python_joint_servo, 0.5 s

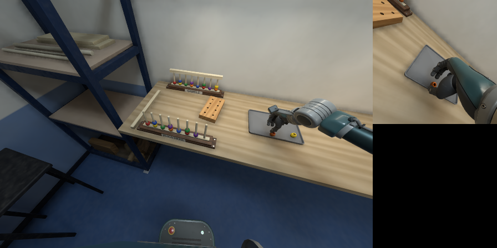R joints 85 81 -94 107 58 -56 51, 531 -392 957, 0 -1 -100, 97 -24 0, 26, tips 15 26 124, 24 67 125, 6 67 125, -10 40 66, -22 40 59. Torso joints 705. Base. Camera 130 -2 1423, 65 4 -76, 5 -100 0
arm.servo_j([1.489, 1.419, -1.636, 1.875, 1.014, -0.976, 0.883])
arm.gripper.move(0.026)
arm.move_thumb(0.015, 0.026, 0.124)
arm.move_index(0.024, 0.067, 0.125)
arm.move_middle(0.006, 0.067, 0.125)
arm.move_ring(-0.010, 0.040, 0.066)
arm.move_little(-0.022, 0.040, 0.059)
torso.move(0.705)
base.move(0.000, 0.000, 0.000)

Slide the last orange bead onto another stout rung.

arm.servo_j([1.438, 1.434, -1.649, 1.764, 1.050, -0.860, 0.787])
arm.move_ring(-0.010, 0.041, 0.065)
arm.move_little(-0.021, 0.040, 0.058)
